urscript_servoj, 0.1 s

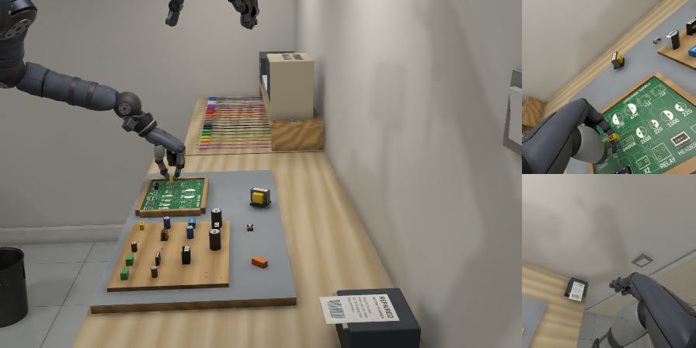R joints 104 12 -74 82 -114 96 -115, 591 12 528, 0 0 -100, 100 0 0, 96, tips 15 -12 123, 21 106 124, 4 106 125, -13 107 122, -28 104 102. L joints -54 38 36 105 52 -36 2, 253 558 70, 0 0 -100, -95 -31 0, 0, tips 15 -36 125, 16 -56 126, 7 -44 67, -10 -41 59, -21 -41 53. Torso joints 832. Camera 878 -752 585, -26 91 -34, 96 27 -2
servoj([1.8074, 0.2140, -1.2982, 1.4325, -1.9929, 1.6818, -2.0017]) # right
rq_move(0) # right
set_thumb([0.015, -0.012, 0.123]) # right
set_index([0.021, 0.106, 0.124]) # right
set_middle([0.004, 0.106, 0.125]) # right
set_ring([-0.013, 0.107, 0.122]) # right
set_little([-0.028, 0.104, 0.102]) # right
servoj([-0.9385, 0.6610, 0.6290, 1.8402, 0.9155, -0.6250, 0.0274]) # left
rq_move(255) # left
set_thumb([0.015, -0.036, 0.125]) # left
set_index([0.016, -0.056, 0.126]) # left
set_middle([0.007, -0.044, 0.067]) # left
set_ring([-0.010, -0.041, 0.059]) # left
set_little([-0.021, -0.041, 0.053]) # left
set_torso([0.832])

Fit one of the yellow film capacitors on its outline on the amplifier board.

servoj([1.8081, 0.2136, -1.2980, 1.4309, -1.9926, 1.6818, -2.0031]) # right
servoj([-0.9295, 0.6596, 0.6331, 1.7598, 1.0060, -0.5898, -0.0907]) # left
rq_move(254) # left
set_thumb([0.016, -0.041, 0.123]) # left
set_index([0.017, -0.049, 0.124]) # left
set_ring([-0.011, -0.041, 0.059]) # left
